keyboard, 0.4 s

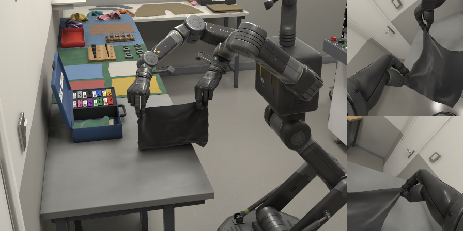R -129 757 1573, -7 94 -34, -20 -34 -92, 0, tips 14 39 125, 23 47 125, 6 49 126, -10 43 56, -22 42 51. L 99 747 1618, -9 99 -13, 58 16 80, 0, tips 17 -39 125, 23 -49 125, 8 -49 127, -10 -43 56, -22 -42 51. Base. Camera 1808, 0 44 90, 100 1 0

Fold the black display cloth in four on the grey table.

R> d8 f30 s35 k1 e4 L> d7 f30 s36 i1 q3 l1
